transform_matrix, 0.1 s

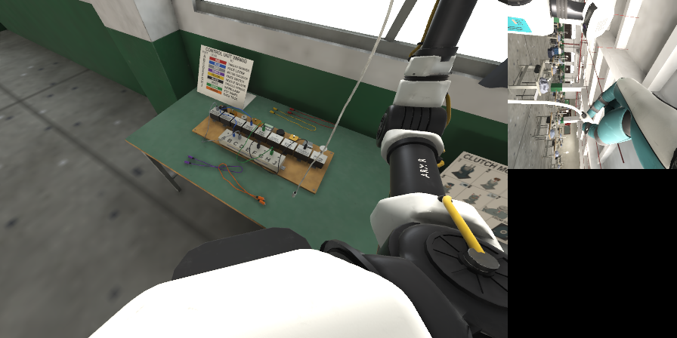R 341 -231 759, 38 84 -39, -73 53 43, 1, tips 14 36 125, 16 59 126, 6 45 63, -10 43 56, -22 42 51. Base. Head -12 57. Camera 60 -20 781, 52 -11 -84, -21 -98 0
matrix: -0.566 -0.732 0.379 0.341 -0.119 0.527 0.841 -0.231 -0.815 0.431 -0.386 0.759; gripper: 0.001; thumb: 0.014 0.036 0.125; index: 0.016 0.059 0.126; middle: 0.006 0.045 0.063; ring: -0.010 0.043 0.056; little: -0.022 0.042 0.051
base: 0.000 0.000 0.000
head: -0.215 1.002

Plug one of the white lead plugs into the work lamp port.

matrix: -0.619 -0.685 0.383 0.326 -0.198 0.609 0.768 -0.259 -0.760 0.400 -0.512 0.711; gripper: 0.000; thumb: 0.017 0.053 0.119; index: 0.019 0.042 0.119; ring: -0.010 0.044 0.056; little: -0.022 0.042 0.050
